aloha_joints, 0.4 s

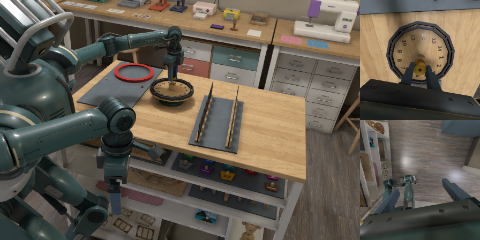R joints -7 119 25 116 -56 91 -145, 343 -337 254, 0 0 -100, 0 -100 0, 110. L joints 78 66 -63 67 -100 102 146, 489 524 124, 1 -1 -100, 55 83 0, 29. Torso joints 314. Base. Camera 424 -905 835, 7 83 -55, 100 -3 7
[1.365, 1.144, -1.099, 1.178, -1.752, 1.786, 2.551, 0.26, -0.120, 2.085, 0.440, 2.028, -0.985, 1.588, -2.532, 1.00, 0.314, 0.000, 0.000, 0.000]

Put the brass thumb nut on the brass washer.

[1.354, 1.146, -1.100, 1.179, -1.751, 1.774, 2.550, 0.00, -0.120, 2.085, 0.440, 2.028, -0.985, 1.588, -2.532, 1.00, 0.314, 0.000, 0.000, 0.000]
